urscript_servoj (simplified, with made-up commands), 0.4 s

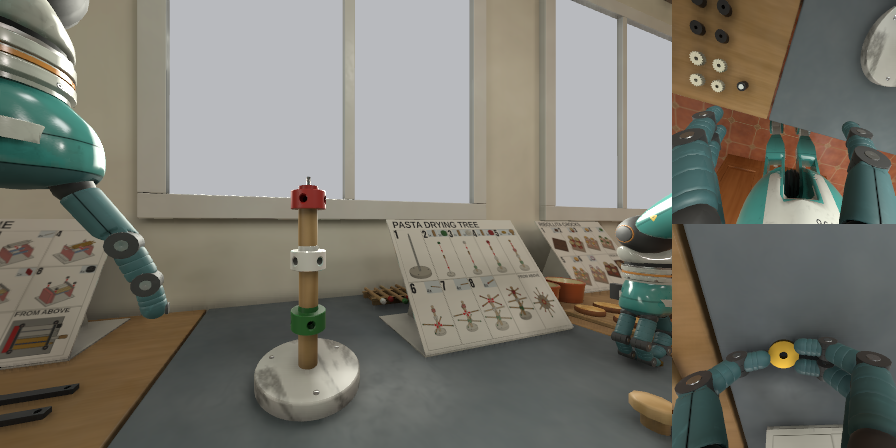R joints 45 102 -85 59 -49 60 61, 248 -753 1, -1 0 -100, 24 97 0, 23, tips 0 -22 129, 12 18 131, -12 18 131. L joints 101 47 -70 102 -78 93 -13, 418 64 192, 0 0 -100, 0 -100 0, 126, tips 0 75 145, 12 -74 147, -12 -74 147. Torso joints 484. Base. Head -31 0. Camera 186 -46 254, 86 -51 0, -51 -86 0
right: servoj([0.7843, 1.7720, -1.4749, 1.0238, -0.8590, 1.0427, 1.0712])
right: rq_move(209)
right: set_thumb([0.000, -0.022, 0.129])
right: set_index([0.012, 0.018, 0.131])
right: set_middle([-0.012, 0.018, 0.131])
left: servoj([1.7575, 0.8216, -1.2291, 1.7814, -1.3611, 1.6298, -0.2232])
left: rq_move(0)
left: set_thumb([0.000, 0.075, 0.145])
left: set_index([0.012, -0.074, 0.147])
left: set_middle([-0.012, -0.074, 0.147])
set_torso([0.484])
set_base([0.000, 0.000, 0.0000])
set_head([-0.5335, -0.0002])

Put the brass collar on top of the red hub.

right: servoj([0.8116, 1.8080, -1.4523, 1.0355, -0.8720, 1.0993, 1.0780])
right: rq_move(238)
right: set_thumb([0.000, -0.017, 0.127])
right: set_index([0.012, 0.013, 0.128])
right: set_middle([-0.012, 0.013, 0.128])
